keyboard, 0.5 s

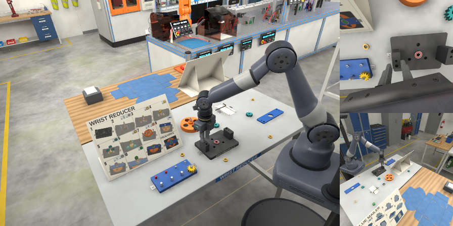R 117 740 853, 1 100 1, 73 -1 69, 26. Base. Camera 834, -4 56 83, 100 8 0

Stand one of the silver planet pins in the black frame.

> a71 f12 s85 e4
